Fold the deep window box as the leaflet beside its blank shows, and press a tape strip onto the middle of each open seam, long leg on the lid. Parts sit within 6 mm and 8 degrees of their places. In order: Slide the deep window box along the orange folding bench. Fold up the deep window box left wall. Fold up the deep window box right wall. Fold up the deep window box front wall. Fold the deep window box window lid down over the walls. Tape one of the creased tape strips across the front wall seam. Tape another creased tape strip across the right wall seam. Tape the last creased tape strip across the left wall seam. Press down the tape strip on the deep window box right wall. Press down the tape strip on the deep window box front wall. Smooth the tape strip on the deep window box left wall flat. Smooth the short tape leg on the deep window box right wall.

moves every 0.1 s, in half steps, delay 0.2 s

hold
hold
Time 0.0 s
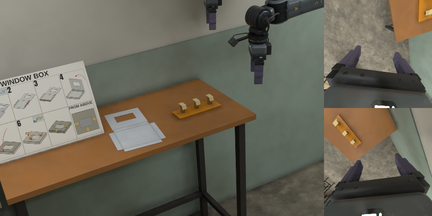C527 R541654737497600497498503600094e621604759 L570671632497600503506497600094e659601642

Le506502493
hold
Le510504487
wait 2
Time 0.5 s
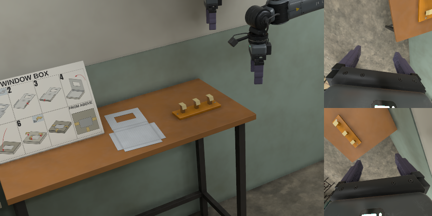C527 R541654737497600497498503600094e621604759 L570671631497600503506497600094e659601641

hold
hold
hold
B502501501
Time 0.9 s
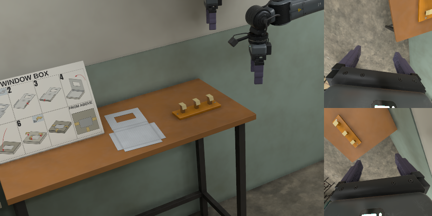C527 R541654737497600497498503600094e621604759 L570671632497600503506497600094e660602640

B510507504
B522516509
B533524513
B539529515
B538528515
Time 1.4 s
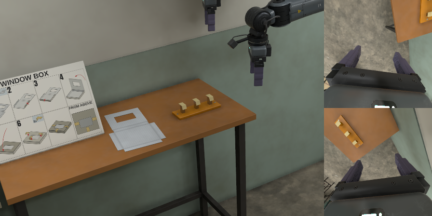C527 R538654731497600497496503600094e618604753 L569671626497600503505497600094e658602635

B531522512
B519513507
hold
hold
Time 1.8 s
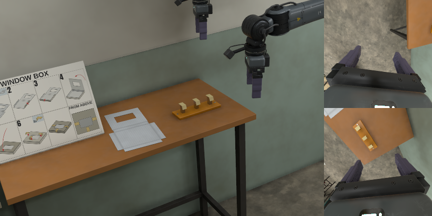C527 R526654705497600497492503600094e605604732 L562671601497600503500497600094e651602615

hold
hold
hold
hold
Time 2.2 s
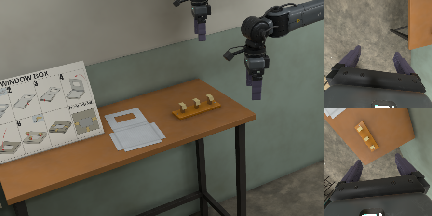C527 R527654705498600497492503600094e605604732 L562671602497600503500497600094e651602615

R491496489503480503480 L499492503497518503460
R479492479504460505500 L497482503494538507460
R470488467507442506500 L497474503493556510460
R465486461509430509500 L495468504492566512500
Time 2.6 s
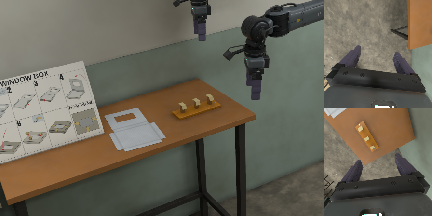C527 R526654704497600498486502599094e604604732 L562670602496600502505498600094e652602615

R462486458511426510500 L494466507492570512460
R462486458510426509500 L494466507490572511460
R460484459510426509500 L494464505488570512460
R463484457510426509500 L494466507485570511460
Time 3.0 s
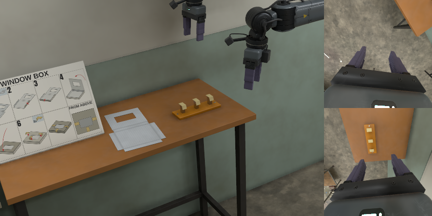C527 R518651696491600502440493580074e600604729 L561664603488599500551506586060e657603613

R464486459513426510500 L496468506485570511460
R462484458513426510500 L494466507485570511460
R462484458513428510500 L496466506483568510500
R462484458513428510500 L496466506480568509500
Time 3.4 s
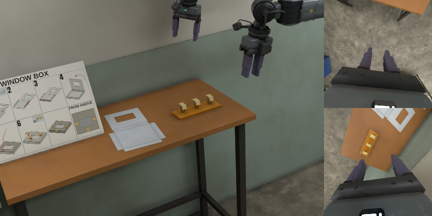C527 R510647686483599504407483533074e595603725 L560656604479598498587520546027e662604611

R463484457516426511500 L494466507478568510500
R462484458516426511500 L493466508479568512500
R461484456517428510500 L494466507478568510500
R463486455518428512500 L496466506474568510500
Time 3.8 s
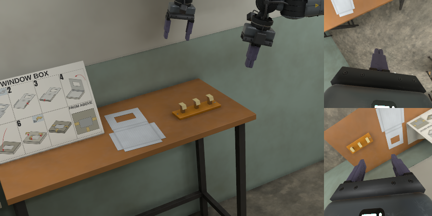C527 R500644676473596503408475468074e589602721 L559647606468595497594531485000e665604607

R462484458519428513500 L494466507472566510500
R463484457521430513500 L495466509474566510500
R461484456521430513500 L493464510471564509500e491494471
R463484455522430514500 L494464507469564509500e490492458
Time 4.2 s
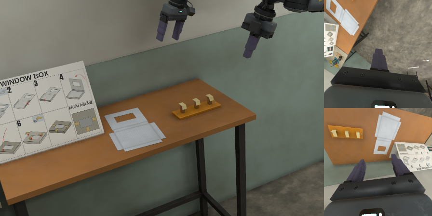C527 R493641667465594500437477426074e585600719 L558641607460592496574530440000e666604603

R464484455522430514500 L495466504467564510500
R463484457522432514500 L495468509469562509500
R468486464519442513500 L496472506473552508500
R477490473514456511500e470484502 L498478505478540505500
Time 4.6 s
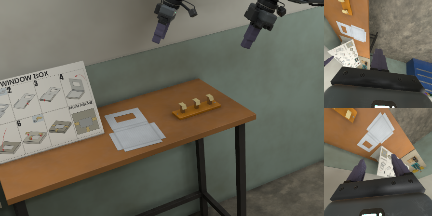C527 R484637658457590495487488402074e578597718 L557633609452587497533515407000e664602593

R488496483507476506500 L499488503488522503500
R497498497503492501500
hold
R500500500
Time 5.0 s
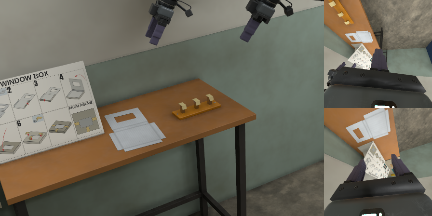C527 R479635652452587490521500402074e571594718 L556628610447585498503500400000e663600586

hold
R500504500 L500506500e497506503
R500512500e500514500 L500514500e497514503
R500522500e500522500 L500522500e499522503
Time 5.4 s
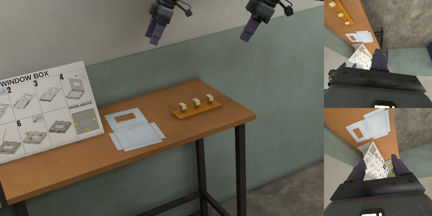C527 R479635651453587490522500402074e572594717 L556628610447585498503500400000e663600587

R500530500e500530500 L500530500e499530503
R500538500e500538500 L501538502e498538501
R500546500e501542502 L501546502e500540496
R500552500e501542502 L500552500e503538488
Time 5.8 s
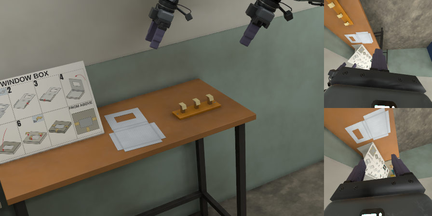C527 R479640651453587490522500402074e572598717 L556633610447585498503500400000e663605587

R500550500e501542502 L499550498e502538490
R500546500e501542502 L499546498e500540496
R500540500e500542500 L500542500e500542500
R500540500e500542500 L500540500e498542501
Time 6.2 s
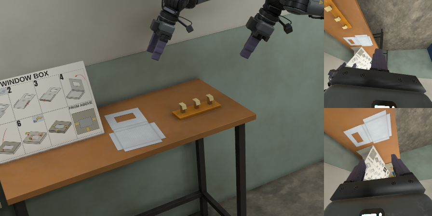C527 R479651651453588490522500402074e571608718 L556643610447585498503500400000e663613585

R500542500e500542500 L500540500e498542501
R500542500e500542500 L500542500e500542500
R500544500e500542500 L502544499e502542499
R500540500e500542500 L500542500e499542503
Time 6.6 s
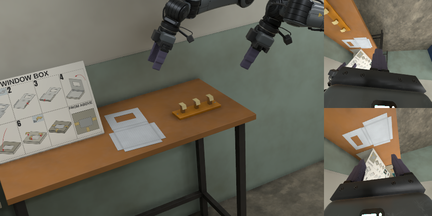C527 R479660651453587490522500402074e571617718 L556653610447585498503500400000e663623584

R500540500e500542500 L500542500e499542503
R500542500e500542500 L500542500e500540500
R500542500e500542500 L500540500e498542501
R500540500e500542500 L500540500e497542503
